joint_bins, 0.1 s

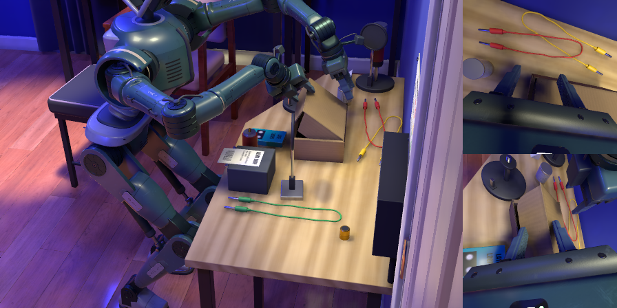R joints 93 39 -83 105 -91 50 -43, 516 -8 946, 36 65 -67, 82 13 56, 46. L joints 108 17 -105 69 -92 74 62, 635 95 922, 42 5 -91, 15 -99 2, 67. Torso joints 255. Base. Camera 924 -1704 1848, -30 79 -54, 94 33 -4

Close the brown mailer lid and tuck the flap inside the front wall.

128 128 128 128 128 128 128 104 121 115 128 108 129 128 123 165 128 128 128 128
